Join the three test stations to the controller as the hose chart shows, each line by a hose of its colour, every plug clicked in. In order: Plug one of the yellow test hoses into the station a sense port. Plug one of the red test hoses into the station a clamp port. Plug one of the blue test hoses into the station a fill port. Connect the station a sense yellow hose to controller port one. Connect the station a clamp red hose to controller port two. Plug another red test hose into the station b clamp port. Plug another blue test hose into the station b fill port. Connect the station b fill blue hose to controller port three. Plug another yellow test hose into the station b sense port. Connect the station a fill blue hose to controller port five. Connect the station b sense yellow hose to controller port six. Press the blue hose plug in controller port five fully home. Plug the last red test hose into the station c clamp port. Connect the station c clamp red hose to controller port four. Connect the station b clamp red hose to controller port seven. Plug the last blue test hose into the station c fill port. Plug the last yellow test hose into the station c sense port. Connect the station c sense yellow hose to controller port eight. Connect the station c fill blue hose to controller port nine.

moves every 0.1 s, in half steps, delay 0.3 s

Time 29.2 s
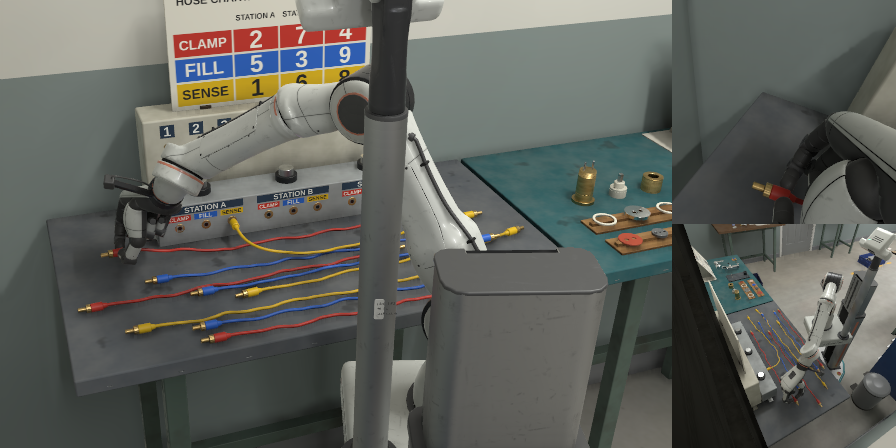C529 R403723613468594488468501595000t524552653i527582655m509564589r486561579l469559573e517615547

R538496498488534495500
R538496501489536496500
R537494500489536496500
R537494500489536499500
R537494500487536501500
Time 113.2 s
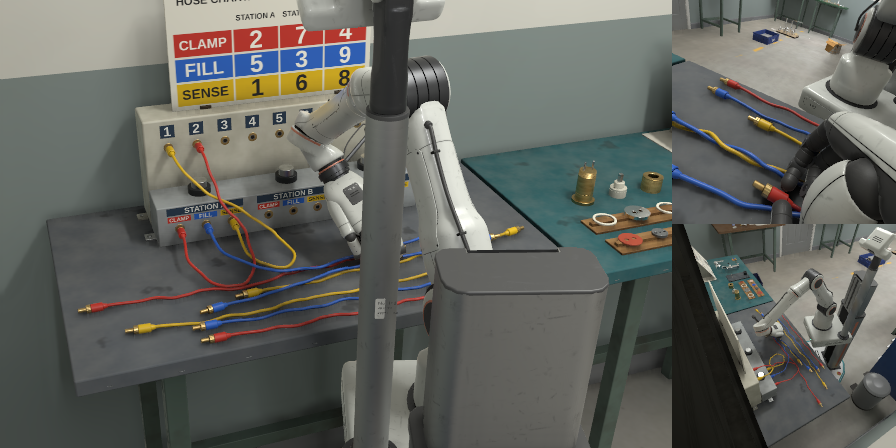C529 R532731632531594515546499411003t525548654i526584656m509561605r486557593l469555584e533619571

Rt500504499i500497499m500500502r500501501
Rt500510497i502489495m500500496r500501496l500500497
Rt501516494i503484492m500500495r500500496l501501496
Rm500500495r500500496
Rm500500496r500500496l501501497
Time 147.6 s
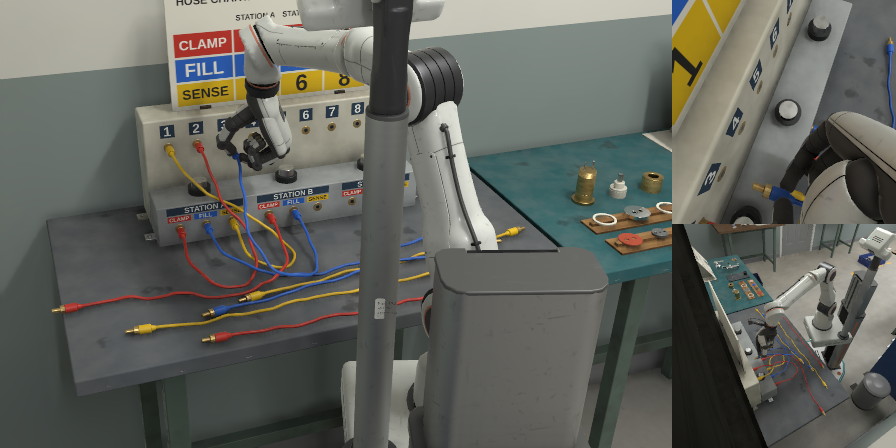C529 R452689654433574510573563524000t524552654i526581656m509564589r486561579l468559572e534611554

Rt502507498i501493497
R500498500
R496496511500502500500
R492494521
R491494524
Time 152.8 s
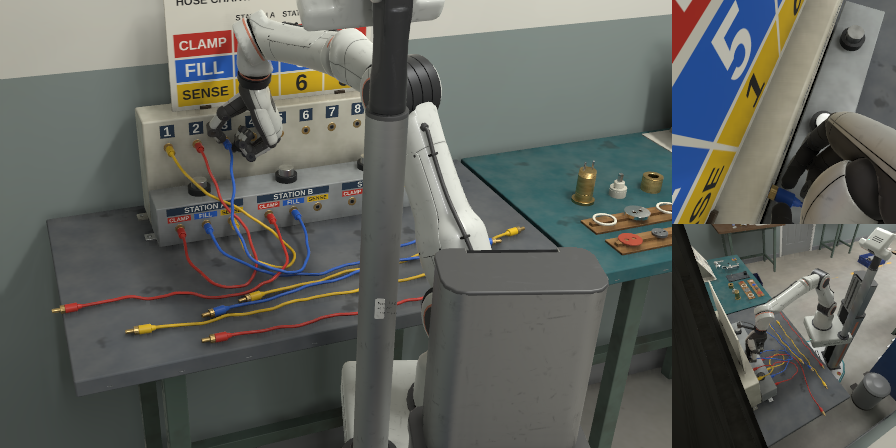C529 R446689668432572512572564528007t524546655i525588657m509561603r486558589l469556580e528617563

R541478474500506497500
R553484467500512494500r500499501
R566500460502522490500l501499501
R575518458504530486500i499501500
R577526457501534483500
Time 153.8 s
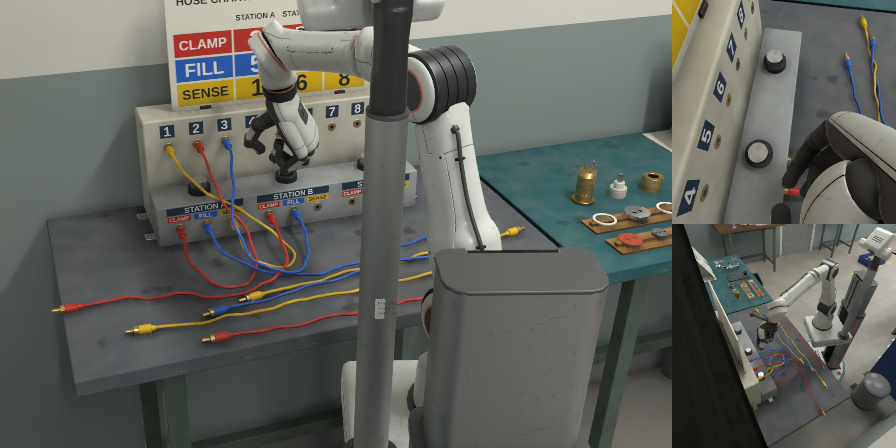C529 R471691656446578531584554508009t524545654i525589657m509562605r486557594l470555585e539608547

R576530460495536483500
R576528460495536483500
R576530460493536483500
R576530463491536484500
R576530463491536484500
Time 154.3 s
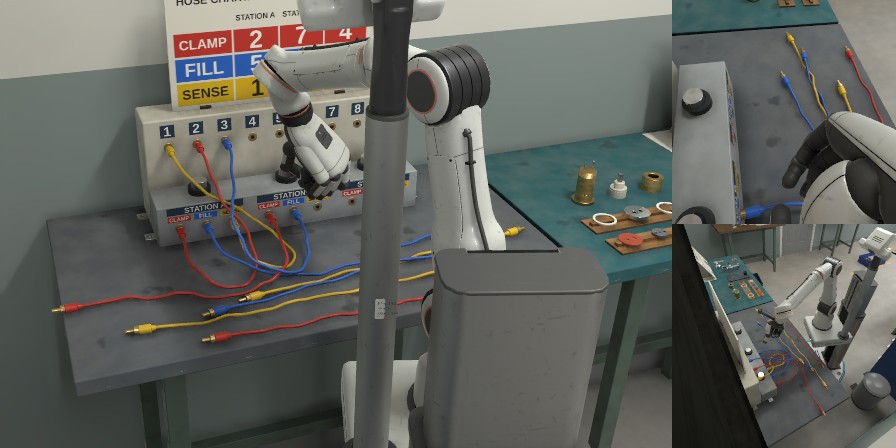C529 R492699646470585544588542479010t524544654i525589657m509562605r486557594l470555585e543606542

R578530464491536484500t500499500i500501499
R578530464490536485500
R578530464488536486500i500501500
R579532463487538485500
R579532466488536486500
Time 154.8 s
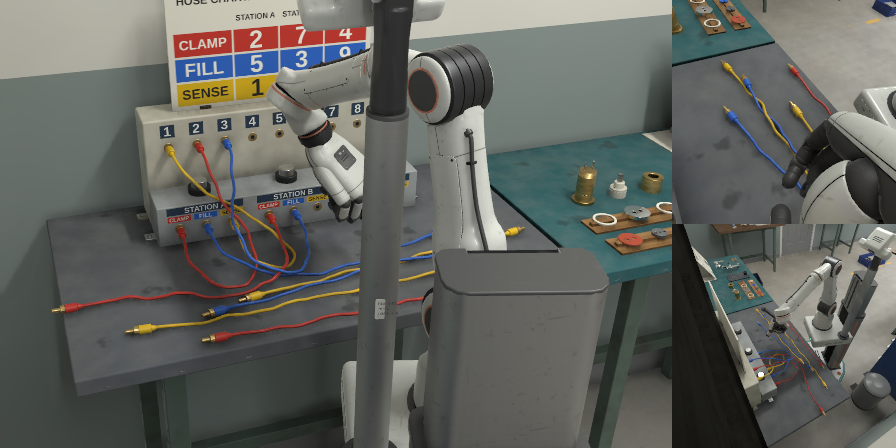C529 R514707636497590544581528449010t524544654i525589657m509562605r486557594l470555585e543606543

R576530468487536488500
R577530467485536489500
R577530467486536491500
R576530468486534491500
R563524474488528492500
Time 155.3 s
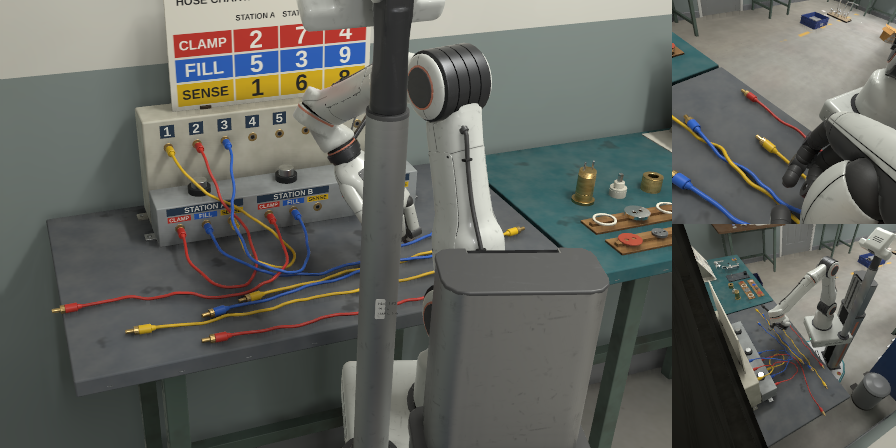C529 R536715626519593531562513423011t524544654i525590657m509562605r486557594l470555585e544607548

R545516482490520495500
R523508490
R507502496499504498500
hold
R502498499
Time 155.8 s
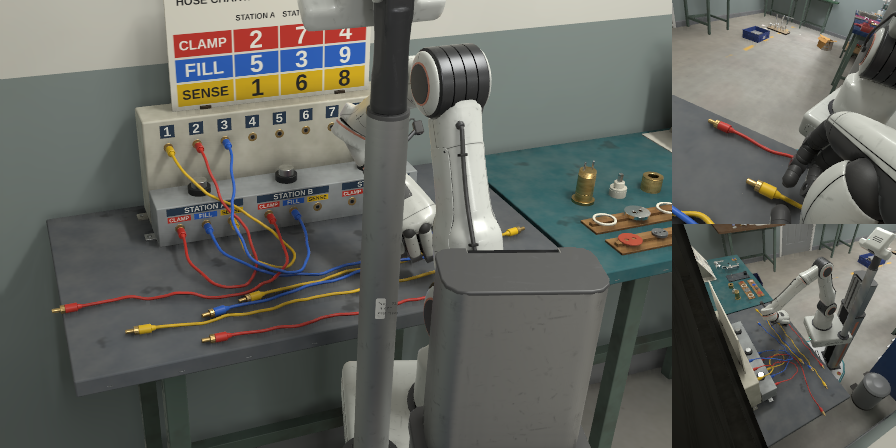C529 R554722618531594514539500408011t524544654i525590657m509562605r486557594l470555585e545609555

R503500497t501501500
R511508491t500503499i500498499r500500499l500500499
R518518487t500502500i500498500r499500500l500501500
R519524486i500498499
R514528488t501506498i501494498m500500497r500501497l500501498
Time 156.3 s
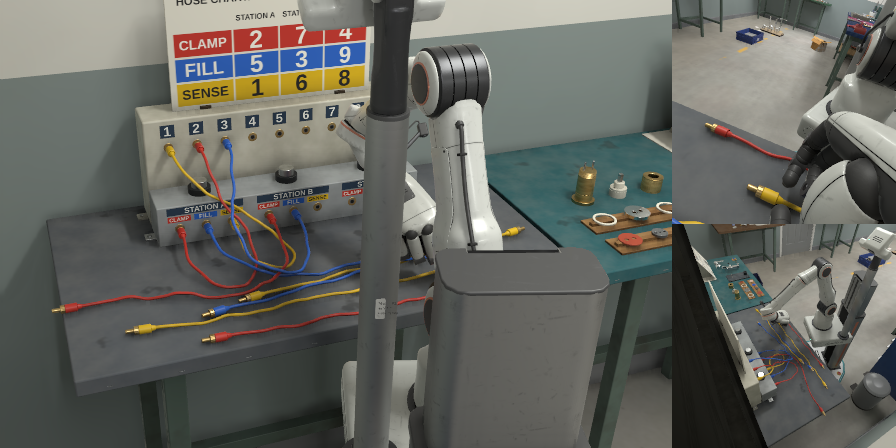C529 R555723617532594512537499407011t524544654i525590657m509562605r486557594l470555585e545609556

R508526493500502500500t500501500i500499500m500500501r501500500l501500500
R503520497t500501500i500498500m499500500r501500500l501500500
R502514499t500497501i500500501m499500502r500500502l500499502
R500510497t500502499i500497499m499500500r499500500l500499500
R502510499t501509497i502491497m500500496r499501496l500500497
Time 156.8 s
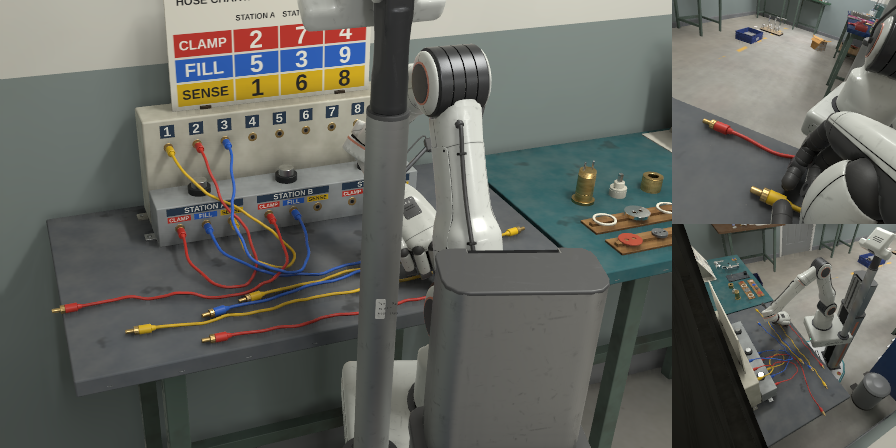C529 R558730615533594512537499407004t525548653i525586656m509562604r486557593l470556583e546610557

R502510499t500501500i500499500m500500501r500500501l501500500
Rt500503500i500497499m500500498r500500498l501501498
Rt500505499i500495498m500500495r500500496l501501496
Rt501510497i502490496m500500495r500500496l501501496
Rt501514495i502487494m500500496r500500496l501501497
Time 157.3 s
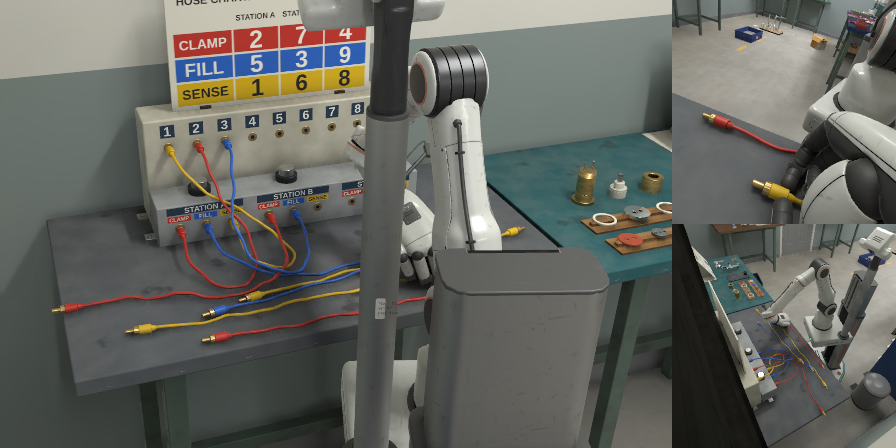C529 R558732615533594512537499407001t525550652i526583655m509562603r486557592l470555583e545611559

Rm500500496r500501496l500501497
Rt501515494i502486493m500500496l500501497
Rm500500496r500501496l500501497
Rm500500496r500501496l500501497
Rm500501496l500501497
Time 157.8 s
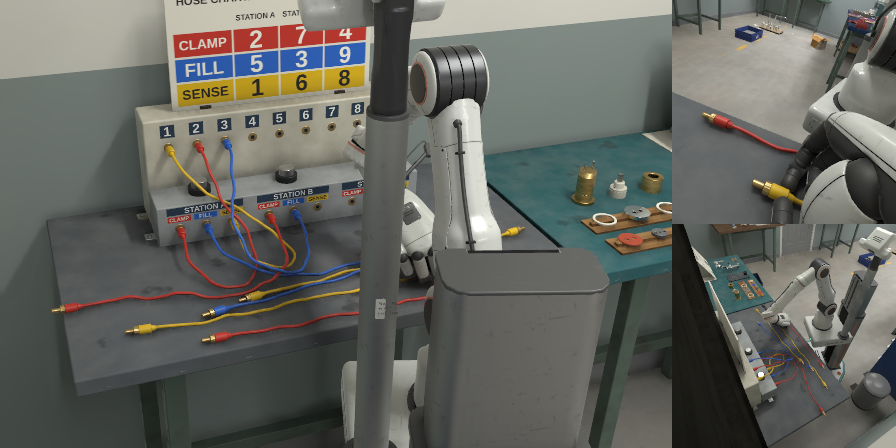C529 R558732615532594512537500407000t525552652i526582655m509562596r486558585l470557577e545610559

Rr499501497
Rm500502498r499502498l500501498
R503500497
R503494497
R503480497
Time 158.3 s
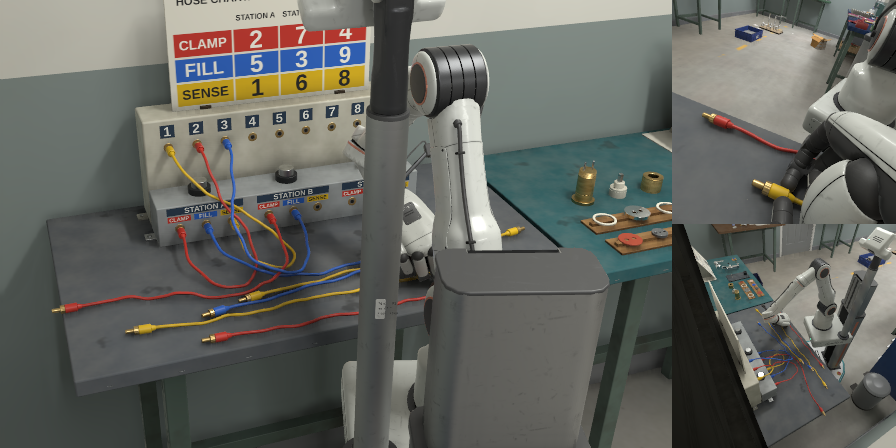C529 R558733615532594512537500407000t525552652i526582655m509563590r486559580l469559573e545610559

R500466497500498500500t501510496i502490496m500500499r500501499
R493454495503492500500t501506498i501494498r500502498l500500499
R485448489504486502500r500501499
R476448484508476503500t501508497i501492496l501500500
R467454481510468505500t501510496i502490495
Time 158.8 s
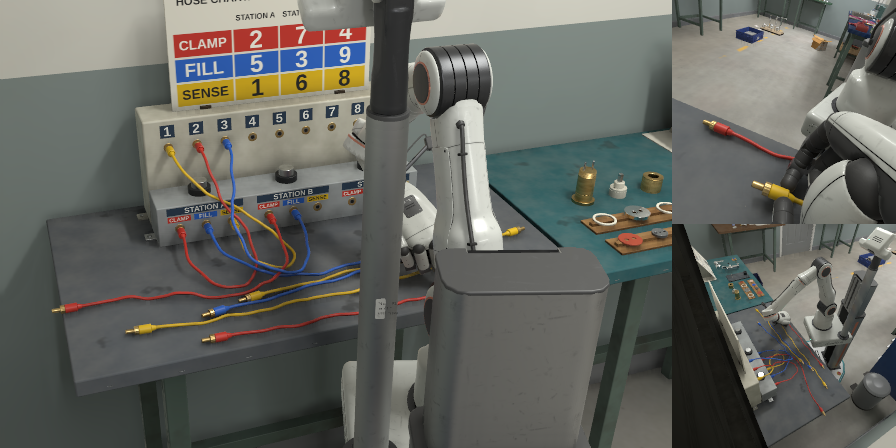C529 R558728614532594513538500407000t524552653i526582655m509564589r486561579l469560572e546609556

R464462483508466506500t501512495i502488494m500500501l501500501
R464468492508466506500t502514494i503487493
R463480509508468506500t503515493i503485492
R459490523507468508500
R460496533505466509500t503516493i503484492
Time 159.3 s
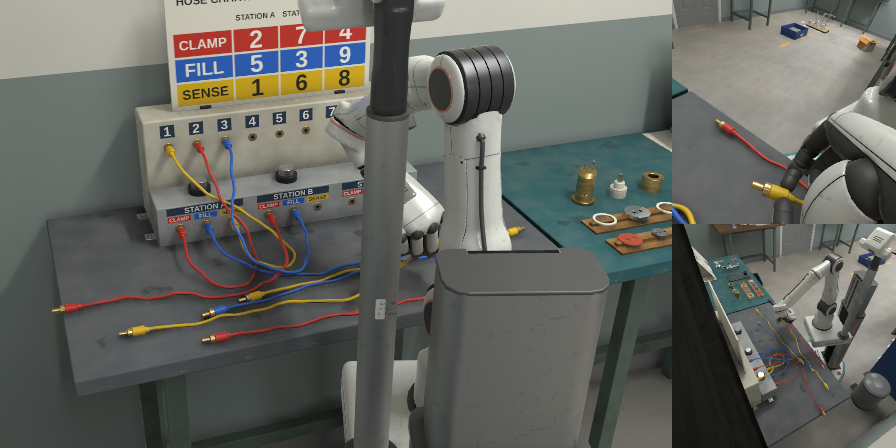C529 R549715611522594527560509421000t524552653i526582656m509564589r486561579l469560572e550604538

R459498536506466510500i503484492
R460500533506466510500
R460500533506466510500
R459498536506466510500
R459498536505464512500
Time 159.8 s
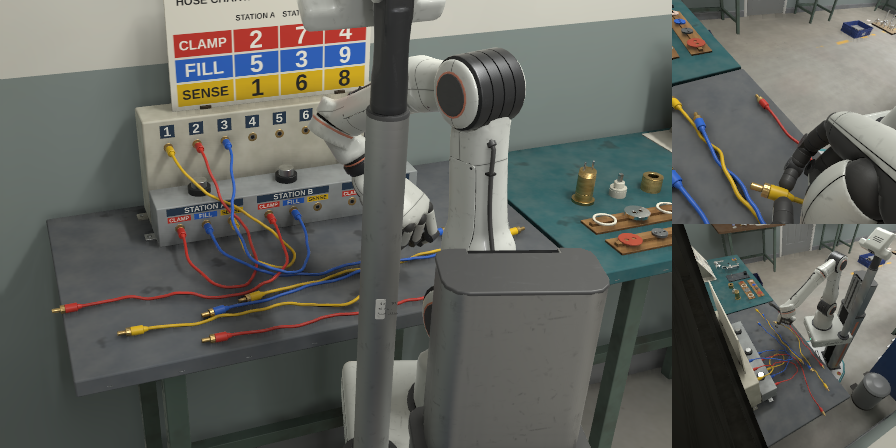C529 R537714619505593537581518444000t524552654i527582656m509564589r486561579l469560572e552604532

R458498537505464512500
R461498537503464513500
R461498537503466513500
R462498539503464513500
R461498537502464514500
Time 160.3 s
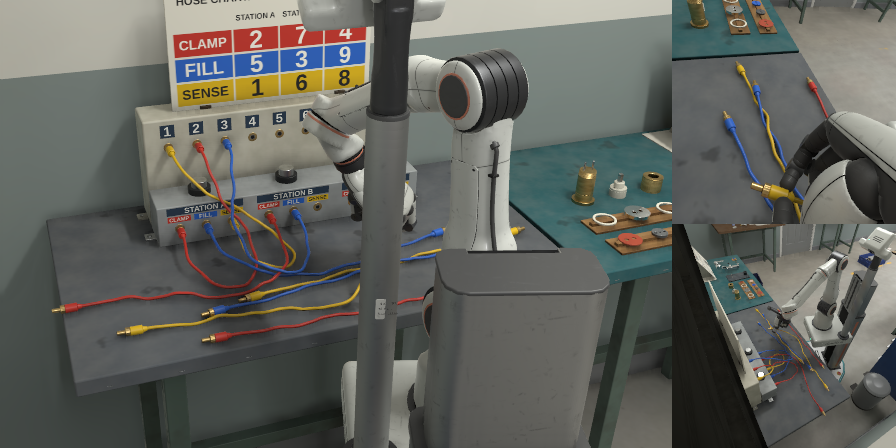C529 R524714629484591539593527474000t524552654i527582656m509564589r486561579l469560572e553603531

R461502537501466513500
R464514532501466513500
R467526526501466513500
R472536519501466513500
R473538518499470511500
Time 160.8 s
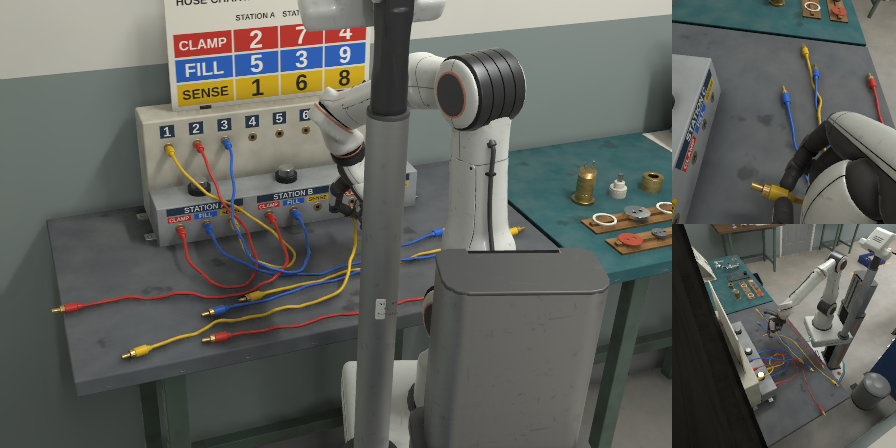C529 R512714639463588531592538505000t524552654i527582656m509564589r486561579l469560572e552604532

R477532528499478508500
R481520536500488506500
R488512532
R494506524
hold
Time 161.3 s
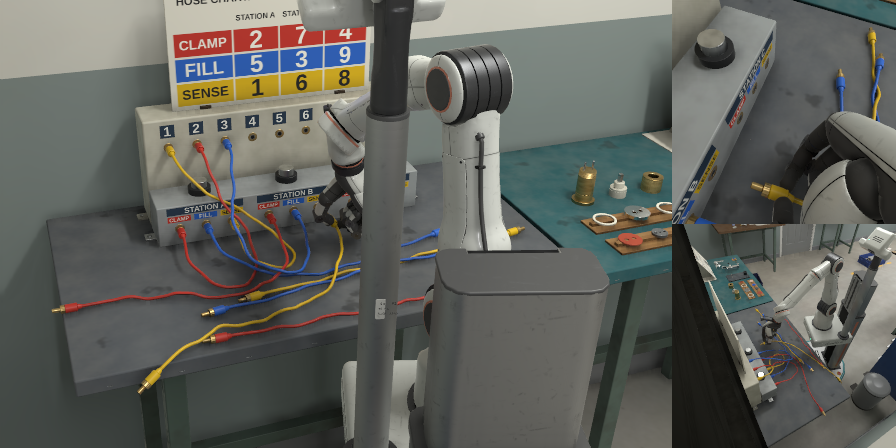C529 R502723645449584517584546528000t524552654i527582656m509564589r486561579l469560572e549604539

R501498504t503512494i501488494m500500499
R503498500t503508497i501493497l500500499
Rt503507497i501493497
Rt502507497l501500500
hold
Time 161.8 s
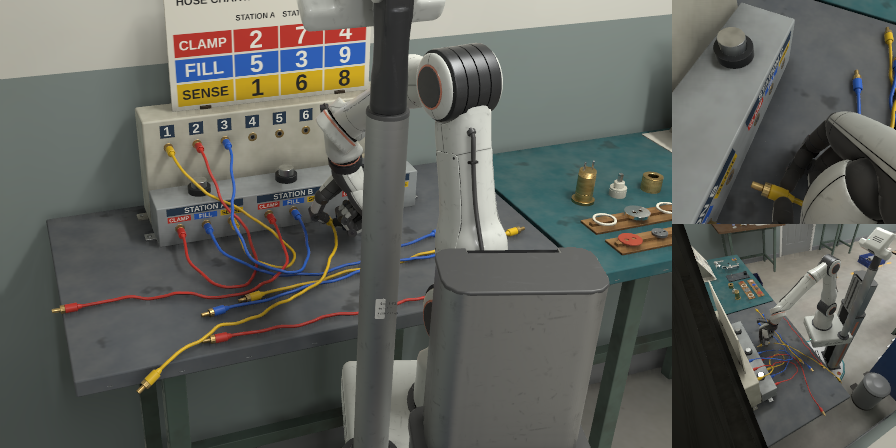C529 R501725649448584517584547528000t525552654i526582656m509564589r486561579l469560572e547606544

R502498499502500499500
hold
R498498504501496502500
R493496517503492500500
R492496521503492500500
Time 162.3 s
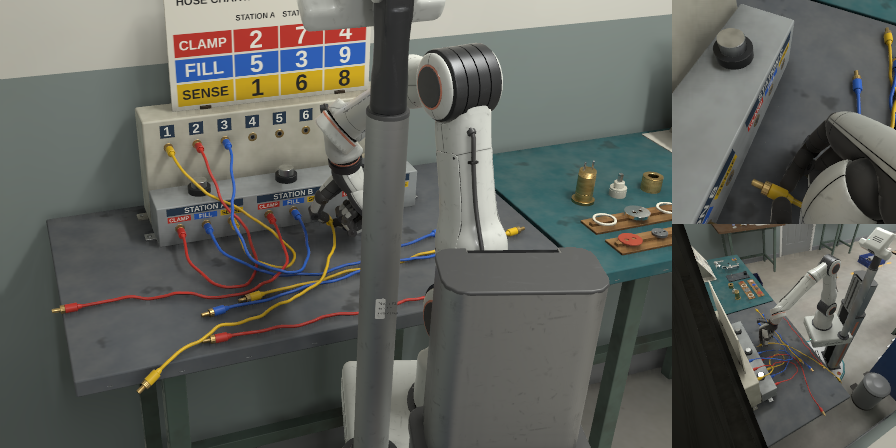C529 R501725649448584517584546528000t526552654i526582656m509564588r486561579l469560571e547606544

R492496518501494502500
R496498514t501508496m500500501
R498498513
R496498511t500507497
R497498508
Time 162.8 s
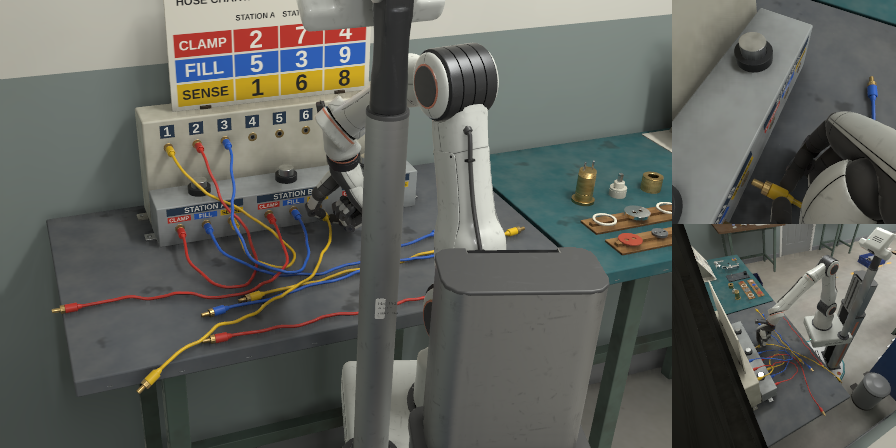C529 R499724654447583516582546534000t526552654i526582656m509564588r486561579l469560571e546606546

R500498506
R501498502t501509496
Rt501508497
Rt501508496
Rt501507497
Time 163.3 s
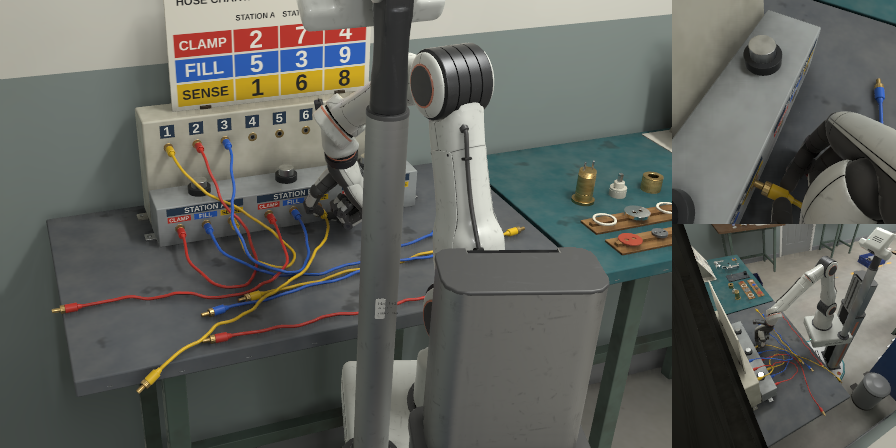C529 R498724656447583516582546533000t525552654i526582656m509564589r486561579l469560571e545607549

hold
R498498504t501509496i501491496
R495496510499502498500i502491496
R492496515499504498500t502512494i502489494
R489496521t503514494i503487493
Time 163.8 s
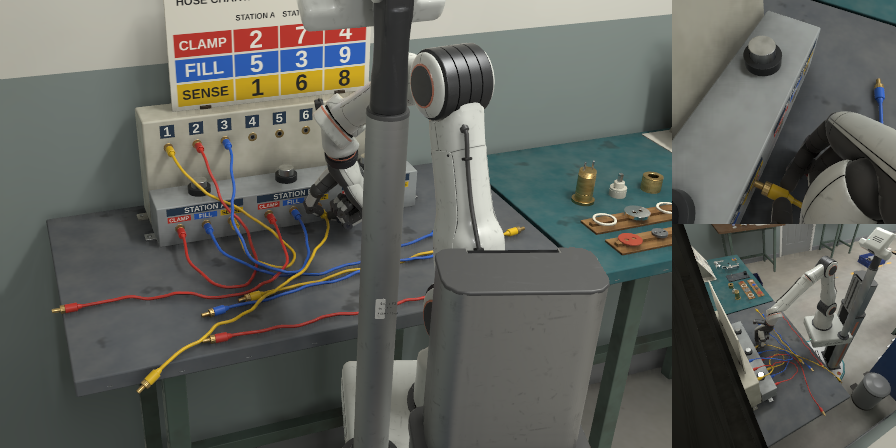C529 R498724656447583516582546533000t525552654i526582656m509564589r486561579l469560571e545607549

R487496519t503516493i503485492
R486492520t503518492i503483491
R487494519t504519491i504481490
Rt504519490i504480489
hold
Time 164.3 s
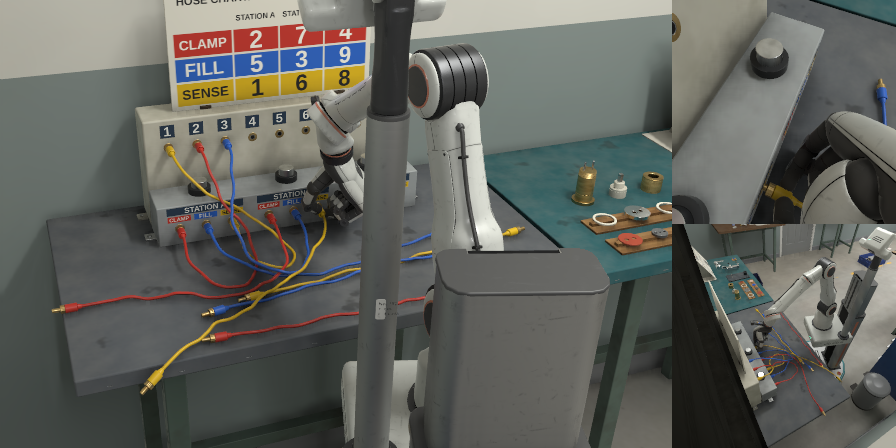C529 R496724659448584516583546531000t523553653i526582656m509564589r486561579l469560571e543608552

Rt503518490
hold
hold
R500498497
R506500489
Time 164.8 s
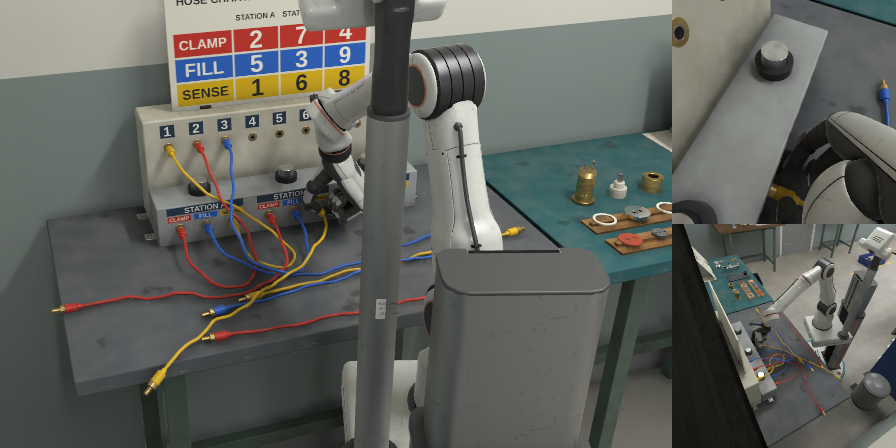C529 R496724661448584516583546530000t520555653i529584657m509564589r486561579l469560571e543609553

R506502489
hold
R502500496
R498500501
hold
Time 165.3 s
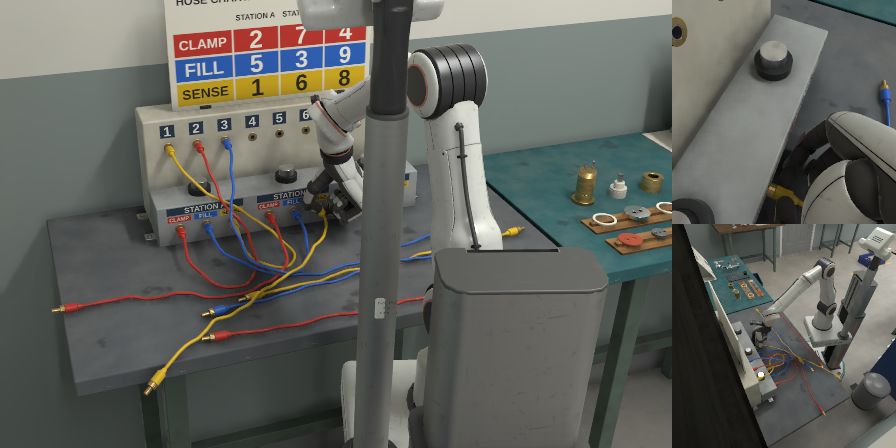C529 R496724660447583517583546532000t522555653i529583657m509564589r486561579l469560571e543608552

hold
R502500499
R503500497t503514493i500483491
Rt501505498i500494497
Rt501500500i501501500
Rt501499500i501502500
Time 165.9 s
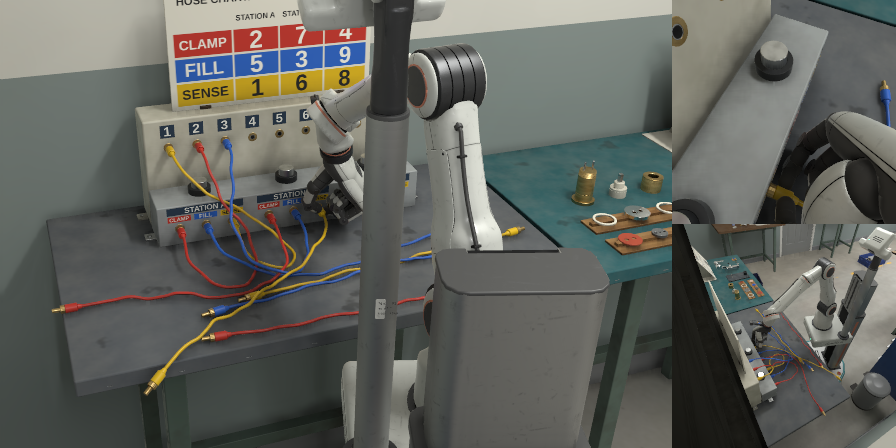C529 R496724660448584516583546531000t522554653i529583657m509564589r486561579l469560571e543609552

Rt501498500i501502500
Rt500498500i500502500
Rt500496500i500504500
Rt500496500i500504500
Ri500502500
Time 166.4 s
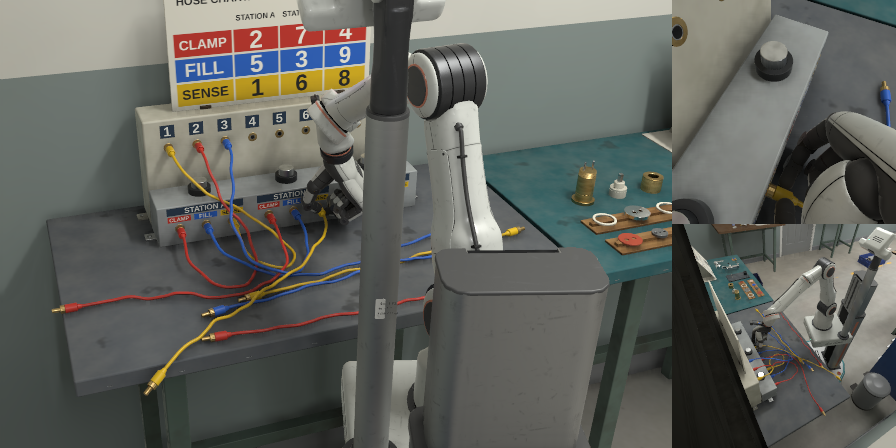C529 R496724660448584516583546532001t522552654i529585657m509564589r486561579l469560571e543608552

Rt501498500i498500500m500498507r500499502l500499502
Rt502498501m500497510r500497509l501497507
Ri498499500m500498511r501498506l500498505
Ri498499500m500500508r500498509l501498508
Rm500501506r500499507l500500505
